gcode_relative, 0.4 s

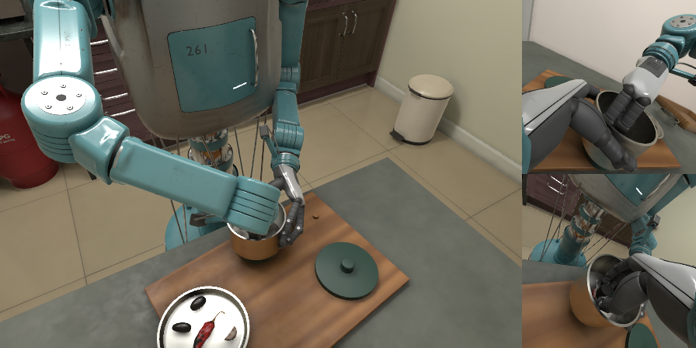R 450 -66 70, 1 0 -100, -78 63 0, 27, tips 15 26 124, 24 68 125, 6 69 125. L 452 -52 76, 29 -89 -34, -95 -30 -1, 96, tips 15 23 118, 22 -104 125, 5 -99 127. Base. Camera 818 -258 633, -62 34 -70, 47 88 0

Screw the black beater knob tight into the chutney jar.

T1 G91 G1 X-0.5 Y0.5 Z-0.2 A0.2 B0.0 C45.7 S27.7
T1 M100 (middle) 0.0 -0.5 0.9
T2 G91 G1 X0.0 Y0.0 Z0.0 A0.0 B0.0 C0.0 S94.4
